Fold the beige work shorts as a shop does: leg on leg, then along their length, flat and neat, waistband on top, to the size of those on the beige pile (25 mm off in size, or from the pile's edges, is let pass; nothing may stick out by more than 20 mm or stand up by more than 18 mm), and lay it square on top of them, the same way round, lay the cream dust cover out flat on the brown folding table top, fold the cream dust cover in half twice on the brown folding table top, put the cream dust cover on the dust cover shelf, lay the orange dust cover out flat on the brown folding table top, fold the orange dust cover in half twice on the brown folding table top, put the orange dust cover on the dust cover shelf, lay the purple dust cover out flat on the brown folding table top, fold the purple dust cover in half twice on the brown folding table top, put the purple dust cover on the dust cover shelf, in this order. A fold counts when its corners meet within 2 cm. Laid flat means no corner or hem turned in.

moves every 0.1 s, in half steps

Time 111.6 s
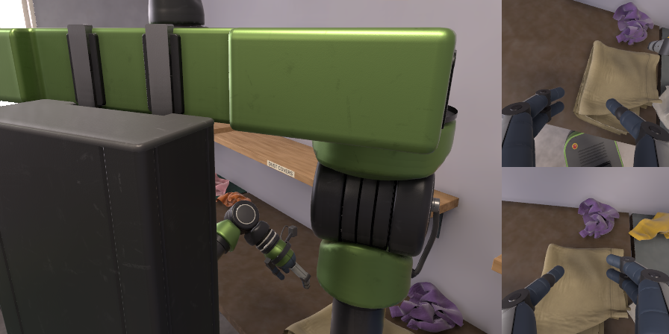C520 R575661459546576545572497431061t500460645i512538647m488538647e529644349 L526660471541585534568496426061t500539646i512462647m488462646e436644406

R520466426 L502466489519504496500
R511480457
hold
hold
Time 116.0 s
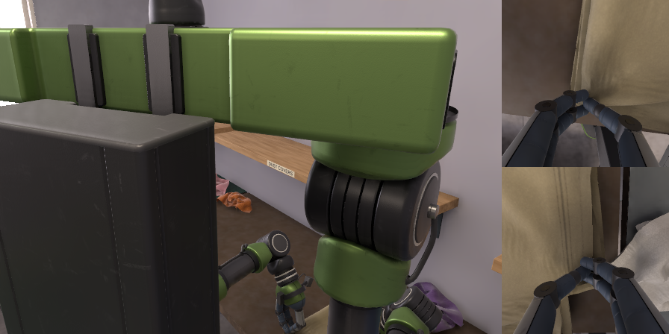C520 R578698435511599508560500420000t500499644i512502646m488500647e528644348 L524698467504600503560500420000t500506644i512496646m488499645e450641419

hold
Rt500521487
hold
R495500496
R490502493 L499504498
R483502487 L499508498
R479504485 L499510498
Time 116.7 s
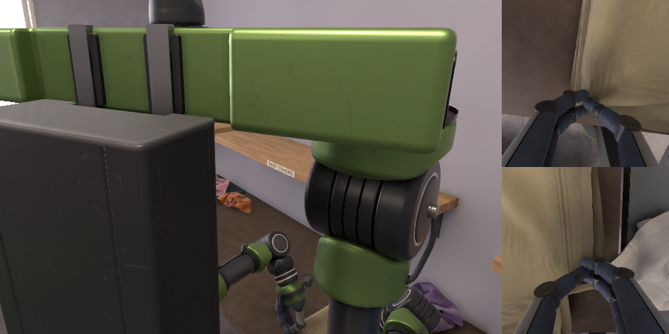C520 R577698434511599508560500420000t500499644i512502646m488500647e527644347 L524698467504600503560500420000t500505644i512496647m488499645e450641419

R478506484 L496510498
R481508484 L496510498
R483510487 L496510498
R485512489 L496512498
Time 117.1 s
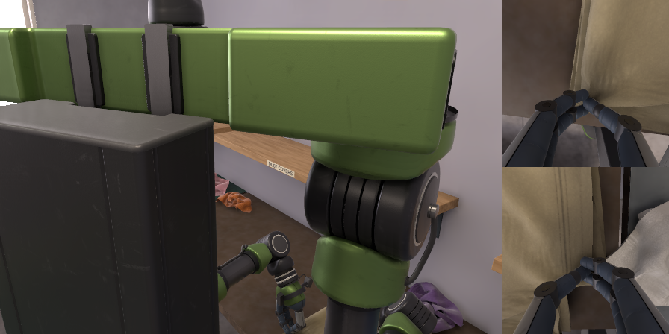C520 R574699432511599508560500420000t500499644i512502646m488500646e525644345 L524699467504600503560500420000t500505644i512496647m488499645e450641419

R489512491
R490510493 L496512498
hold
hold
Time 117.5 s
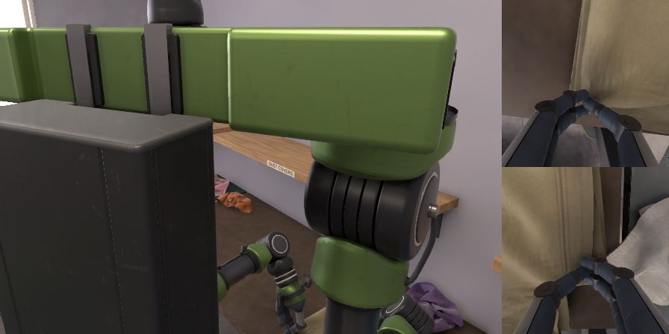C520 R573699431512599509560500420000t500499644i512501646m488499646e524643343 L525699467505600503560500420000t500505644i512496647m488499645e450641419

hold
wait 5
R496484498 L499488498
R496460498 L500466500
R497438500 L504444502
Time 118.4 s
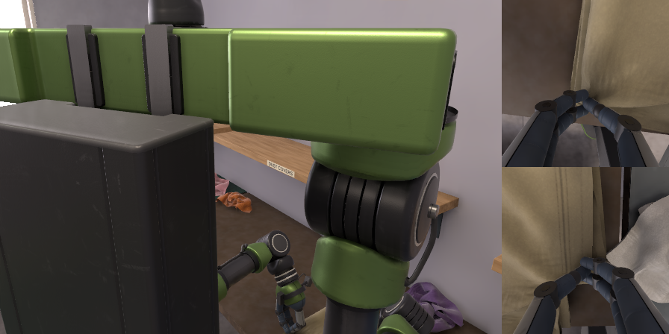C520 R572698431511599508560500420000t500499644i512502646m488500646e524644343 L524697467504600503560500420000t500504644i512496647m488500645e450641419

R500426500502500499500 L507430503502500499500
R505432511509498491500 L513432501509500489500
R509442523516496481500 L519440499515500479500
R513450535523494474500 L523450498522502472500
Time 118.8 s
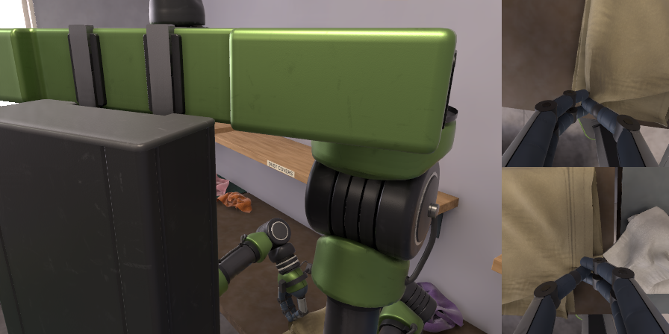C520 R573687432515598512560501420000t500499644i512502646m488500646e524643343 L527687468508599507560500420000t500503644i512496647m488500645e449641418

R517454540525492470500 L528452497524502468500
R518456541527492468500t500495502i500502501m500504501 L529454499527500466500
R519456540525492467500 L530454498526500464500
R519456540528492467500m500503500 L530454498526500464500
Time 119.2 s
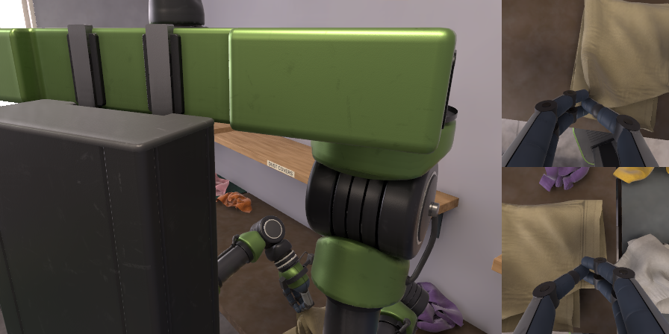C520 R576680439530592525564501423000t500496645i512503647m488503647e523643341 L532680468526595520560500420000t500503644i512496647m488500645e444642413

R518458539527494468500 L528456497525500467500
R513470528520496476500t500500499i500499499m500500499 L519470499520500476500
Rt500503499i500498499m500498499 L510482500
R502492506t500507496i500494497m500495497
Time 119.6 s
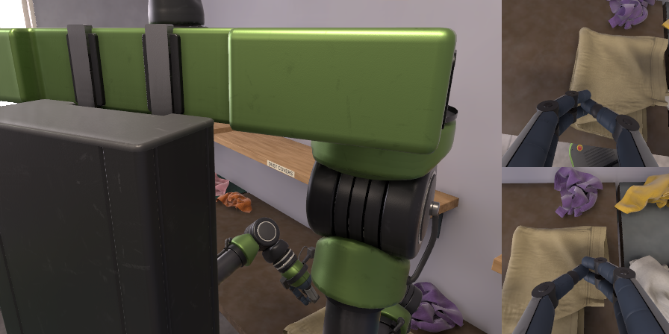C520 R579675445541584536566500425000t500496645i512503646m488503646e522643339 L536675468539587530560501420000t500502643i512499645m488500645e440643409

Rt500511494i500490495m500491495 Lt500485491i500513493m500512494
Rt500508496i500492497m500493497
Rt500512494i500489495m500490495
Rt500512494m500489495 Li500512493
Rt500509495i500492496m500492496
Rt500507497i500493497m500494497
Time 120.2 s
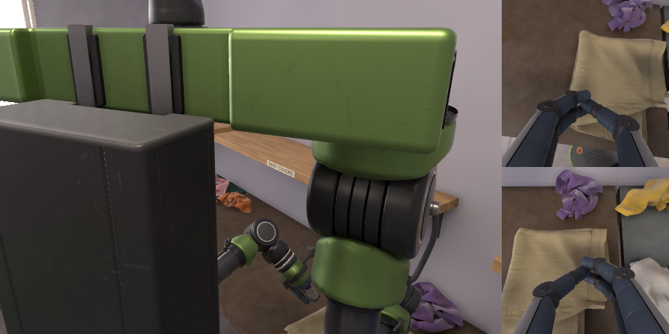C520 R579675445542583537566500425000t500498644i512503646m488502646e522643339 L536674468540587530560501420000t500502643i512499645m488499645e440643409

Li500513493
Rt500508496 Lt500484491m500513493
Rt500506497i500494497m500495497
Lt500485491
Rm500494497 Lm500512493
Rt500508496i500493496m500493497 Lm500513493
Ri500492496 Lt500484491
Rm500492496 Lt500484490i500514492
Rt500509495
hold
Ri500491496m500492496 Lt500483490i500515492m500514492
Rt500510495m500491496 Lm500515492
hold
Lm500514492
Rt500508496i500492496m500492496
Rm500493496
hold
Rm500492496
Rt500510495i500491496
Rm500491496
Rt500509495
Ri500492496m500492496
R507502503498498501500t500508496 L500504500497500502500
R530516510496498505500 L499516506491500511500
R557528521493496507500 L499530513482500520500
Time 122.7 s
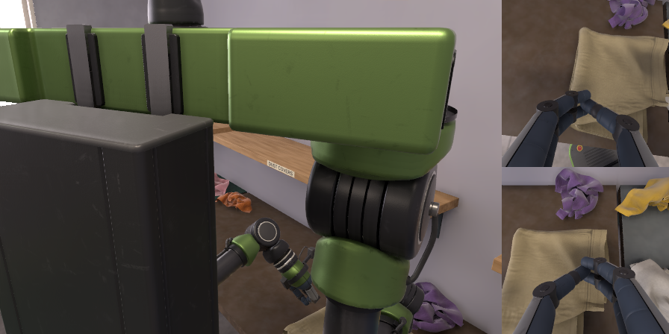C520 R581676446541584536567500425000t500499644i512502646m488502646e523643340 L536676469537588528560500420000t500502643i512499645m488500645e441643410

R574540528491496509500 L499540518478500528500
R585542532490496510500 L500546520476500532500
R587544531490496510500 L498548521475500533500
R586542529491496511500 L498546521475500533500
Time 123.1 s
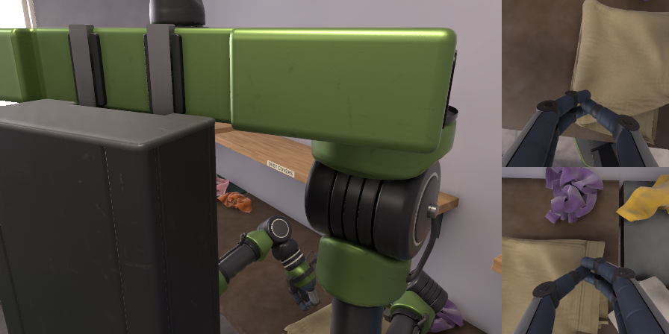C520 R594683451535588533568500427000t500499644i512502646m488502646e531644352 L536683472522596516560500420000t500502643i512499645m488500645e449641417

R586542529491494511500 L498546521475500533500
R577544528491496509500 L499546518478500531500
R554550520 L498550511
R529558509497498502500 L498554504491500511500
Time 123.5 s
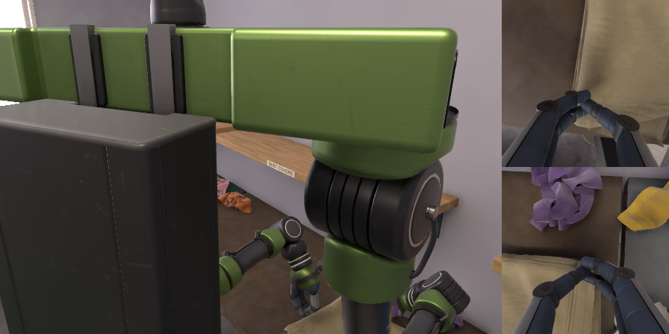C520 R606691455530591530570500428000t500499644i512502646m488502646e541643362 L535691474507600505560500420000t500502643i512499645m488500645e457637426

R508562501 L497558500
R499558498t500521488i500482491m500481491 L496554498
R497540500t500521487m500480490 L496538498t500483489i500516491m500515492
R497522500
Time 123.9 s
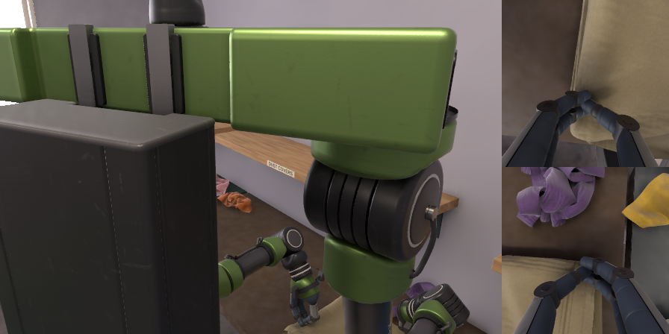C520 R607698455530591530570500429000t500500643i512501646m488500645e542642364 L535699474506600504560500420000t500502643i512499645m488500645e459636427

hold
R497506500t500520488 L499502498
R497486500m500482491 L499484498t500483490
R497466500 L499464498
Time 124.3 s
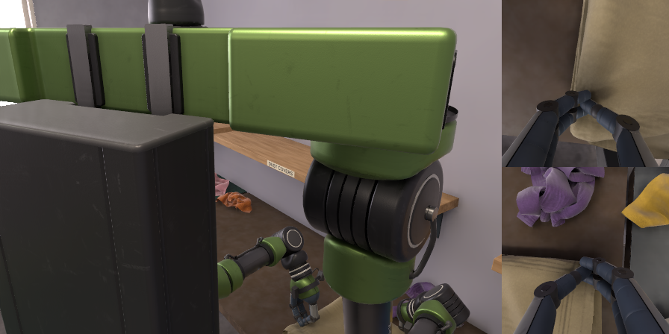C520 R607698455530591530570500429000t500500643i512501646m488500646e542642364 L535698474506600504560500420000t500501642i512499645m488500645e459636427

R497446500 L499448498
R494436505 L504444502
R481452521 L523458515
R469472542 L544476530
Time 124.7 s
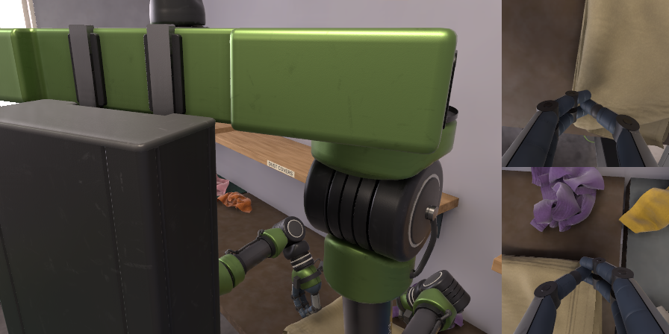C520 R605690457530591530570500429000t500500643i512501646m488500646e542642364 L537691475506600504560500420000t500501642i512499645m488500645e459636427

R460490561 L561488543
R461502563 L562500544i500515492
R471522546t500495502i500503501m500504501 L543520533
R483540525 L522538516
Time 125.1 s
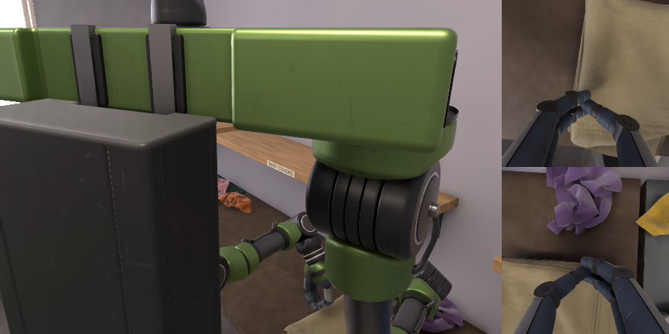C520 R600691466530591529570500429000t500498644i512503647m488502647e543642368 L546692482505600504560500420000t500501642i512499645m488500645e468630435

R490554507 L505552504
R494554499 L499550498
R498538497t500523486i500481490m500479489 L496536498
hold
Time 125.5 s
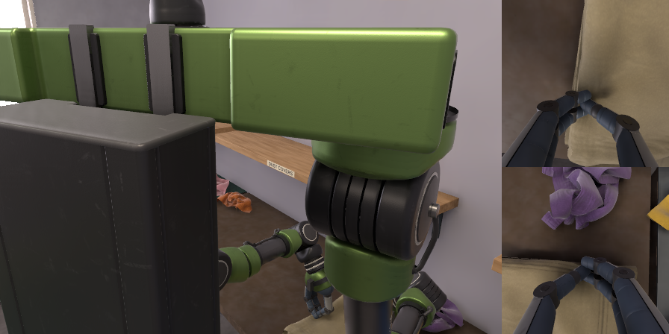C520 R600699466530591530570500429000t500500643i512502646m488501646e543641368 L546699482506600504559500420000t500501642i512500645m488500644e470629436

L497510500
R497500500 L497502500
R498482501 L498484501
R498462501 L498466501
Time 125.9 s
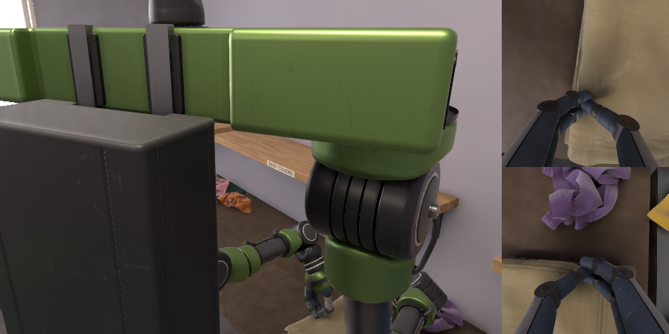C520 R600698466530591530570500429000t500501643i512501646m488500646e543641368 L546698482506600504560500420000t500501642i512500645m488500645e470629436

R497444500t500519488 L498448501
R494440505 L488440501503500498500
R478456524 L460442509507500493500
R462474547 L430448519512500486500
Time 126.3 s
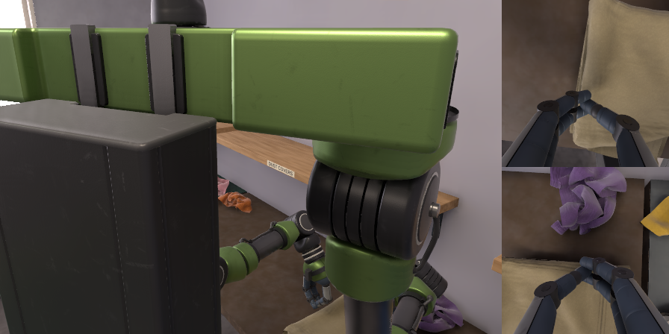C520 R599690468530591530570500429000t500501643i512501646m488500646e543641368 L544689483508600506560500420000t500501642i512500645m488500645e467631435

R451490565 L407454528514500482500
R445496574t500494502i500503501m500504501 L397456532515500479500i500514492m500514493
R444498575 L394456535516500478500
R442498574 L393456533516500478500t500484490
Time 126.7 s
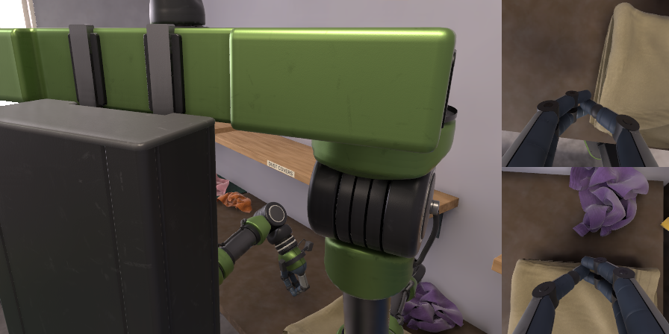C520 R590690480530591529570500429000t500497644i512503647m488502647e544640374 L529682489519597514560500420000t500501642i512500645m488500645e455637429

R444496573t500503499i500496498m500497498 L395456532516500478500t500484491i500513492m500513493
R446496572t500507497i500493497m500494497 L395456532516500478500
R447496573 L395458532516500478500
R445498574t500504498i500496498m500496498 L396458534518500480500i500514492
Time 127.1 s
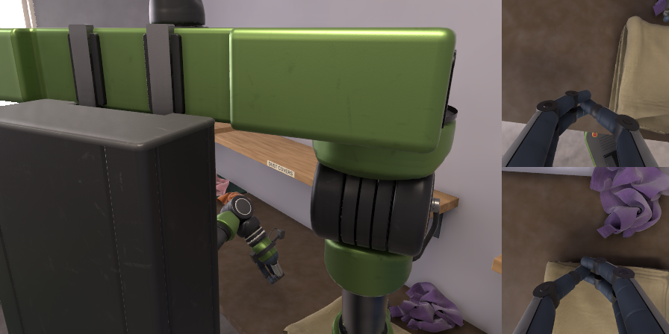C520 R582689491530591529570500429000t500499644i512503646m488502646e544638381 L512675494531592522560500420000t500501643i512499645m488500645e444641422

R445500574t500502499i500497498m500497498 L396458534518500480500
R449504566 L405460529516500481500
R464522546t500504498i500495498m500496498 L432472519
R479540522t500508496i500492496m500493496 L463484510507500493500
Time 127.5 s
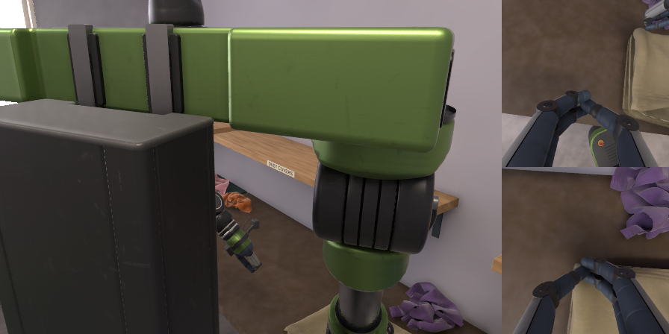C520 R575691501530591529570500429000t500499644i512503646m488502646e543635390 L499670499540587529559500420000t500501643i512499645m488500645e438642418

R492554506m500492496 L487494502
R497554500t500521487i500482490m500480490
R500538497t500521488
hold
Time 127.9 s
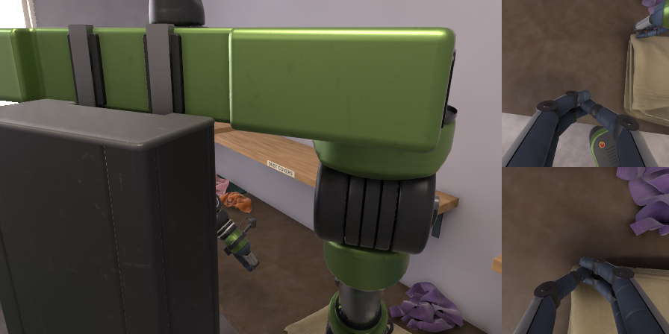C520 R575698502530591530570500429000t500501643i512501645m488499645e543634391 L498669499540586530559500420000t500501643i512499645m488500645e437642417

hold
R498504497i500484491
R499486498
R499466498
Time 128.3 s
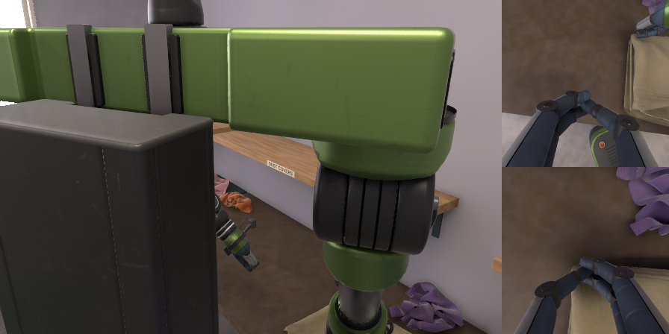C520 R575697502530591530570500429000t500501643i512501645m488499645e543634391 L498670499540587530559500420000t500501643i512499645m488500645e437642418

R499448498
R491442491498500504500
R468456476488500511500
R443476459478500521500
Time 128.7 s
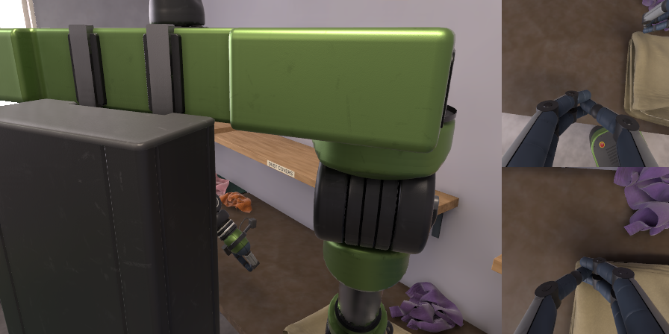C520 R572690500527592527570500429000t500501643i512501645m488499645e543635390 L498670499540587530559500420000t500501643i512499645m488500645e437642417

R425492448470500530500
R424504446470500530500
R445522461479502522500t500494502i500503501m500505501
R468540476
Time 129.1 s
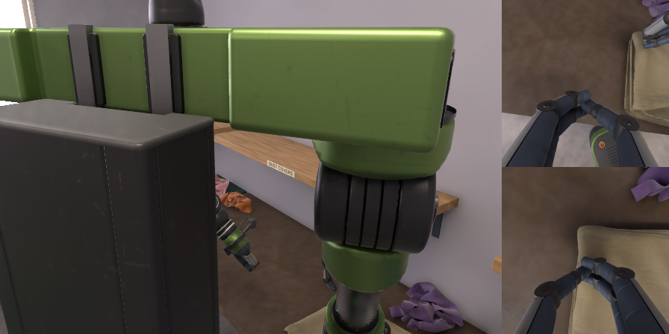C520 R561691493514598514570500429000t500499644i512503646m488502646e541635389 L498670499540587530559500420000t500501643i512499645m488500645e437642417

R487554489495500506500
R496552495t500521487i500481490m500479490
R500538497m500479490
Rt500520488
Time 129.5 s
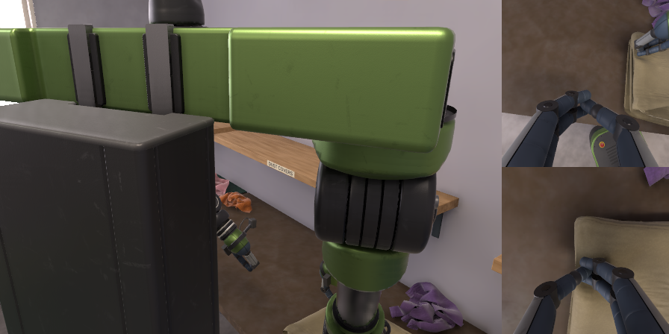C520 R560698492512599512570501429000t500501643i512501645m488498645e542635390 L498670499540587530559500420000t500501643i512499645m488500645e437642417

hold
R500504497
R500486497
R499468498
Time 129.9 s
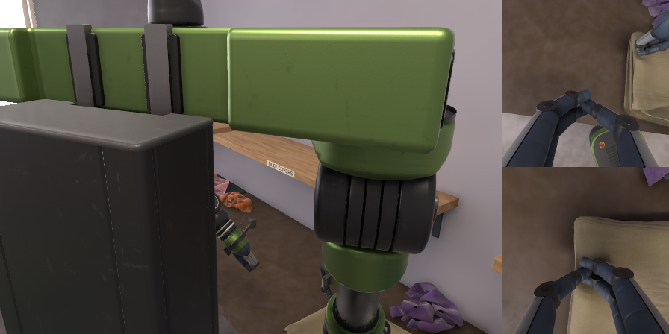C520 R560698492512599512570501429000t500501643i512501645m488498645e542635390 L498670499540587530559500420000t500501643i512499645m488500645e437642418

R499452498
R496444488
R488456457498500501500
R476474423497500502500
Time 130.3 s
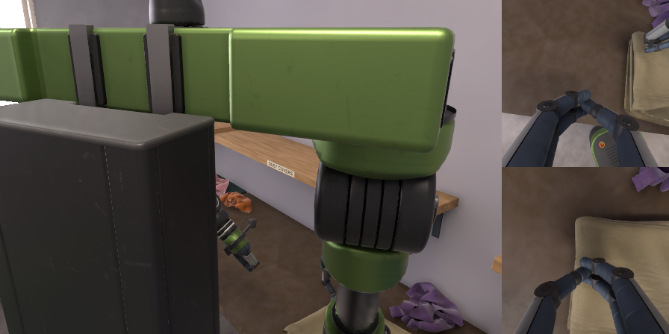C520 R559690489511599512570501429000t500501643i512501645m488498645e541636388 L498670500540587530559500420000t500501643i512499645m488500645e437642417

R469488399495500504500
R469496399
R478498425497500502500t500494502i500503501m500506501
hold
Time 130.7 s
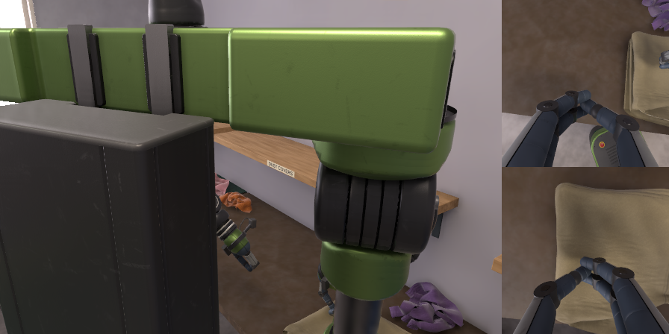C520 R555690475510599511570500429000t500499643i512502646m488501646e537641375 L498670499540586530559500420000t500501643i512499645m488500645e437642417

Rt500495502
Rt500508496i500492496m500494496
Rt500512494i500488494m500490495
Ri500489495
Rt500508496i500491496m500493497
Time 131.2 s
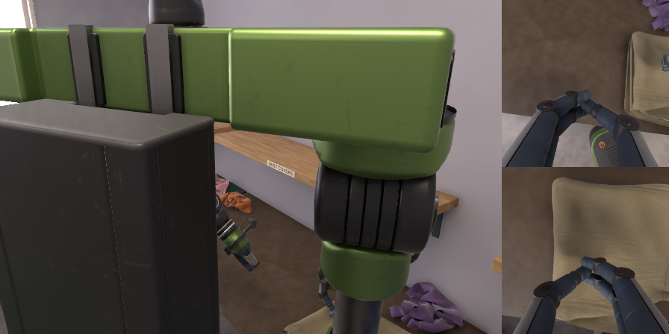C520 R555690474510599510570500429000t500501643i512502646m488500645e537641373 L498670500540587530559500420000t500501643i512499645m488500645e437642418

Rt500505498i500493497m500495498
Rt500504498i500494497
R500500497t500503498i500495497m500496498
Rt500503499i500495498m500497499
Rt500505498i500494497m500495498
Rt500506497i500493497m500494497
Rt500502499i500496498m500497498
Rt500501500m500498499
Rt500503499i500495498m500497499
R496498488t500504498m500496498
R488498457498500501500t500501500i500497499m500498499
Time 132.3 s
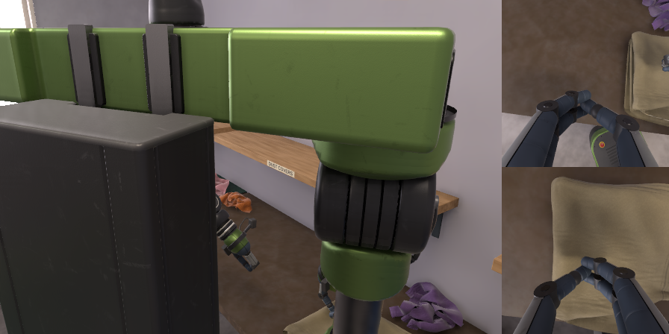C520 R555690474510599510570500429000t500500643i512503646m488501646e537641373 L498670499540587530559500420000t500501643i512499645m488500645e437642417

R476498423498500504500t500499500i500498499m500499499
R469498396496500505500
R465498384496500505500
R466500381495500504500t500505498i500493497m500495498
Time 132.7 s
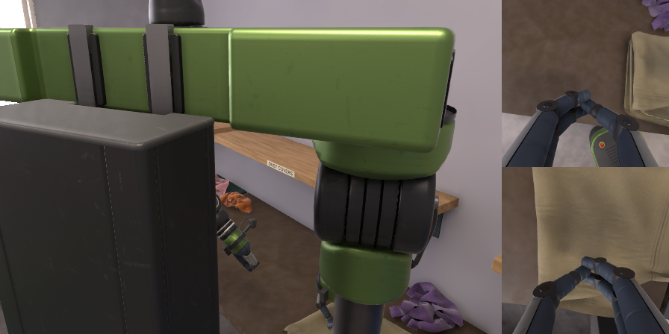C520 R551690460508599508570501429000t500499643i512503646m488501645e533643361 L498670499540587530559500420000t500501643i512499645m488500645e437642417

R464500383495500504500t500508496i500491495m500493496
R464500383494500505500t500506497i500493496m500494497
R463500384494500505500t500503499i500495498m500497499
R464500383494500505500t500505498i500493497m500495498
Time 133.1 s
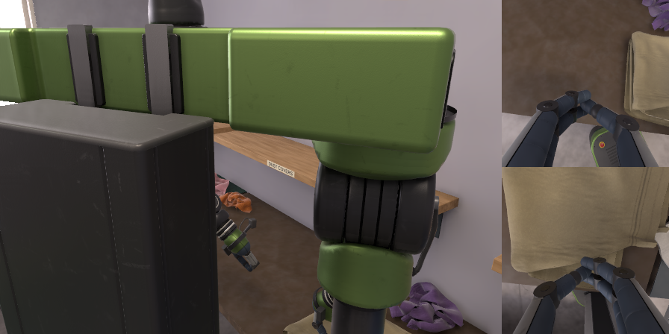C520 R545690442506600506570500429000t500500643i512502646m488501645e528644345 L498670499540587530559500420000t500501643i512499645m488500645e437642418

R467504393i500494497m500495498
R476516423497500502500t500501500i500497499m500498499
R487530458t500499500i500498499m500499499
R494542485t500499500m500500499
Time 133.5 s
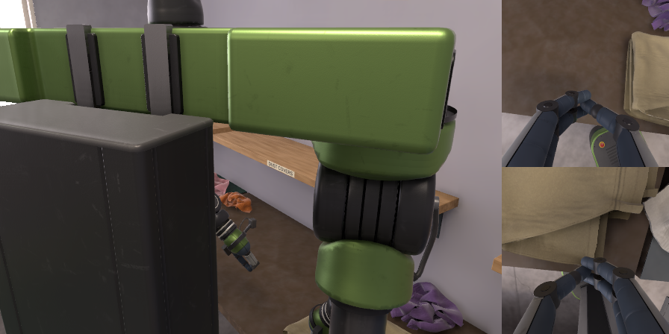C520 R541692429504600504570500429000t500500643i512503646m488501646e524642332 L498669499540586530559500420000t500501643i512499645m488500645e437642418

R498548494m500499499
R499550498t500506497i500493496m500494497
R499544498t500509495i500490495m500492496
R499530498t500520489i500482491m500481491
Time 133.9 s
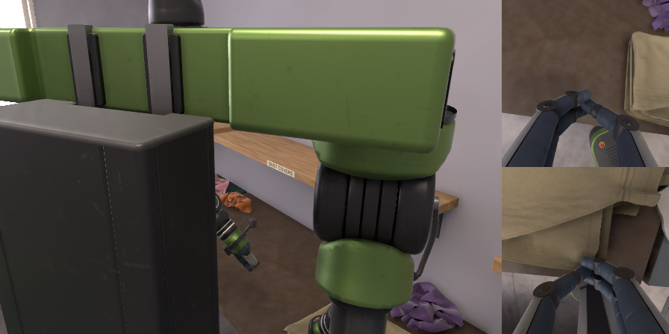C520 R541699429504600504570500429000t500500642i512502646m488501645e524642332 L498670500540587530559500420000t500501643i512499645m488500645e438642418

Ri500483491
hold
R499504498
R499484498
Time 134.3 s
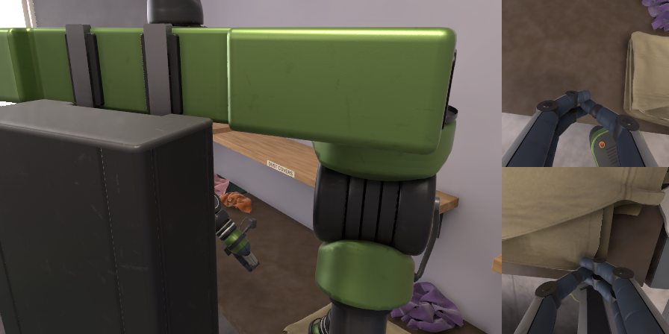C520 R541700428504600504570500429000t500502643i512501645m488499645e524642332 L498670499540586530559500420000t500501643i512499645m488500645e438642418

R499462498
R499440498
R504428502503500498500 L503494493
R521426512510500490500 L513488483500502497500
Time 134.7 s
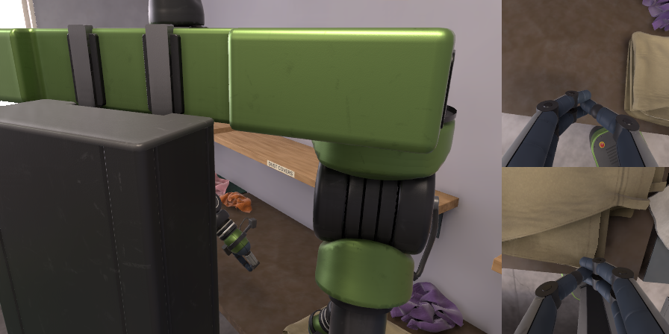C520 R541693429504600504570500429000t500502643i512501645m488499645e524642332 L498670499540587530560500420000t500501643i512499645m488500645e438642418

R539426523519500481500 L526480474504502495500
R552428531525498477500 L534476468505504494500
R559430534529498472500t500493502i500503501m500505501 L539474465505504494500
R562430534530498470500 L537474463504506492500
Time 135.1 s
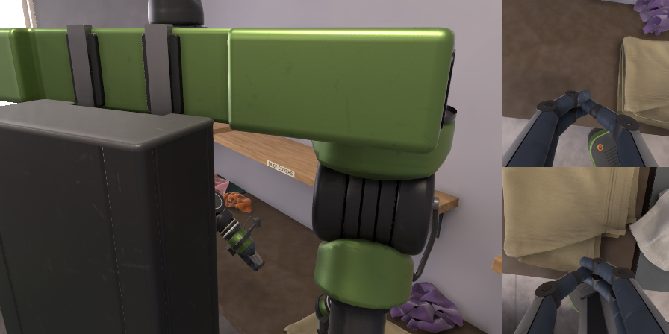C520 R548682433515598515571501429000t500501643i512501646m488500646e523642332 L503666495543585531558500419000t500501643i512499645m488500645e437643415

R562432534530498470500t500494502 L539472462504506492500
R563430536530498470500t500504498i500495497m500496497 L539470462504506492500
R561430537530498470500t500509496i500491496m500492496 L539470462504506492500
R561430537530498470500t500509495i500490495m500492496 L539472462504506492500
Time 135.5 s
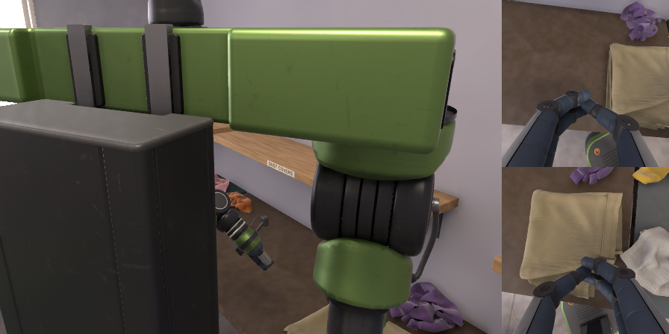C520 R558671440529590531572501430000t500500643i512502646m488501645e522642332 L509662490547582532556500417000t500501643i512499645m488500645e437643413

R561432537530498470500t500507496i500491496 L539474462504506492500
R561432537530498470500t500505498i500494497m500495498 L538474460505506494500
R555438534527498473500t500506497i500493496m500494497 L534476465505504494500
R539456523519500479500t500506497 L524482475
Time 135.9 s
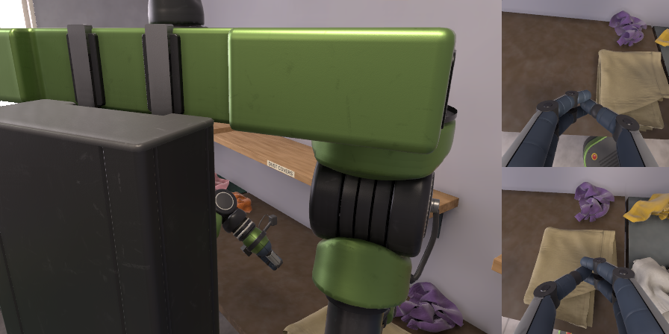C520 R568660446542579545573501431000t500501643i512502646m488501645e522642334 L515658484551580532553500415000t500501643i512499645m488500645e437643411

Rt500504498i500494497m500495498 L512490486502502496500
Rt500505497i500493497m500494497
R502496499502500499500
R499498498
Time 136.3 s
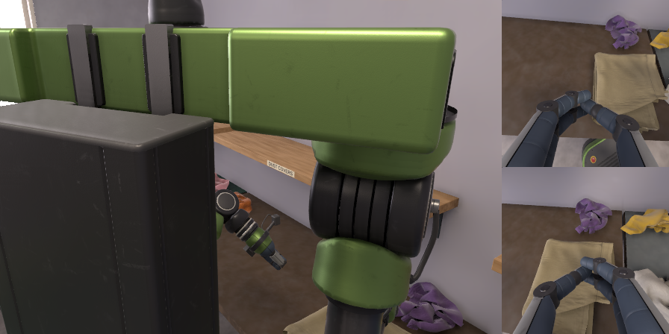C520 R571657448546574549573500431000t500500642i512502646m488501645e522642335 L517657482552579533552500415000t500501643i512499645m488500645e437643410

Rt500507497i500492496m500493497
Rt500508496i500491496m500492496
Rt500507497i500492496m500493497
Rt500504498i500495497m500496498
hold
Rt500503499i500495498 B500501500
Rt500505497i500493497m500495497 B502506498
Ri500494497 B505514494
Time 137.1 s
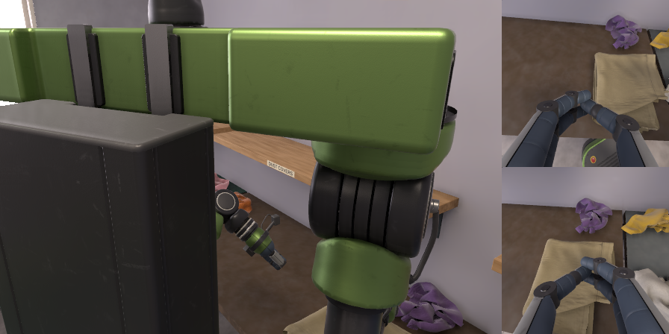C520 R571657448546575549572501431000t500500643i512502646m488501645e521642335 L517657483552579533552500415000t500501643i512499645m488500645e436643411

Rt500504498i500495497m500496498 B509523490
Rt500507497i500492496m500493497 B512531487
Rt500509495i500490495m500492496 B515539483
Rt500507496i500492496m500493496 B518546480
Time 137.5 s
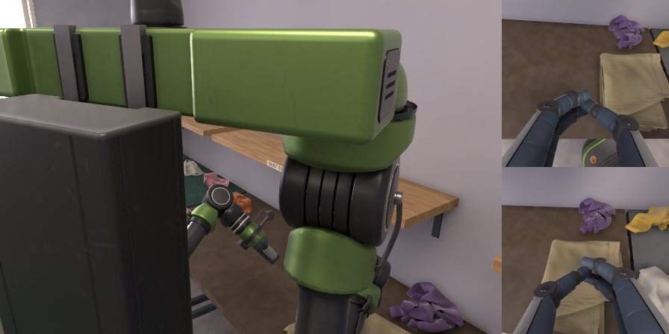C520 R565657454548575547570500428000t500501642i512502646m488501645e512642343 L513657491554579531549500413000t500501643i512499645m488500645e429643422

Rt500505498i500494497m500495498 B520552478
Rt500506497i500492496m500494497 B522556476
B524560474
Rt500505497i500494497m500495497 B525563472
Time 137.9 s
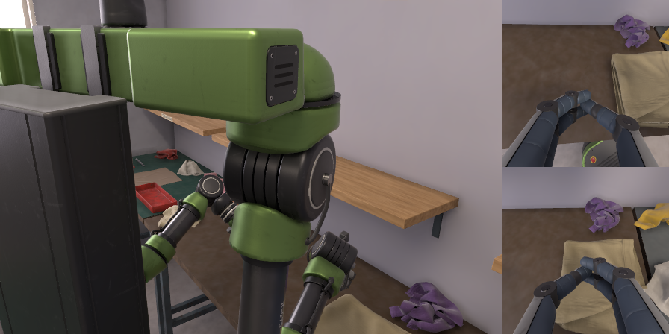C520 R555657467551574543565500424000t500501643i512502646m488501645e494642360 L505657507556579527543500410000t500501643i512499645m488500645e418643444

B526565472
Rt500506497i500493497m500494497 B526566472
Rt500509495i500491495m500492496 B526565472
B525563472
